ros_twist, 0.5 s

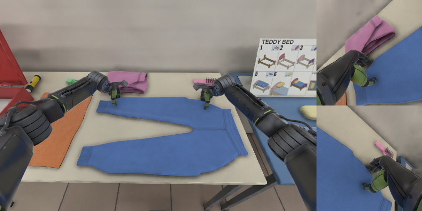R 657 -244 17, -7 1 -100, 100 -1 -7, 50, tips 15 14 124, 21 79 125, 4 79 125, -12 80 122, -28 82 109. L 676 226 17, -8 0 -100, -100 2 8, 50, tips 15 -14 124, 21 -78 126, 4 -80 125, -12 -80 122, -28 -81 109. Base. Head 0 48. Camera 100 0 612, 67 0 -74, 0 -100 0

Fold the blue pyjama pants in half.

right_twist: {linear: {x: -0.009, y: -0.001, z: 0.002}, angular: {x: 0.00, y: 0.00, z: 0.00}}
right_gripper: {position: 0.035}
right_thumb: {thumb_x: -0.001, thumb_y: 0.013, thumb_z: 0.000}
right_index: {index_x: 0.000, index_y: -0.014, index_z: 0.000}
right_middle: {middle_x: 0.000, middle_y: -0.018, middle_z: -0.002}
right_ring: {ring_x: 0.000, ring_y: -0.020, ring_z: 0.000}
right_little: {little_x: 0.000, little_y: -0.015, little_z: 0.000}
left_twist: {linear: {x: -0.007, y: 0.000, z: 0.002}, angular: {x: 0.00, y: 0.00, z: 0.00}}
left_gripper: {position: 0.034}
left_thumb: {thumb_x: -0.001, thumb_y: -0.016, thumb_z: 0.000}
left_index: {index_x: 0.000, index_y: 0.018, index_z: 0.000}
left_middle: {middle_x: 0.000, middle_y: 0.020, middle_z: 0.000}
left_ring: {ring_x: 0.000, ring_y: 0.019, ring_z: 0.000}
left_little: {little_x: 0.000, little_y: 0.014, little_z: 0.000}
cmd_vel: {linear: {x: 0.000, y: 0.000}, angular: {z: 0.000}}
head: {pan: 0.00, tilt: 0.00}
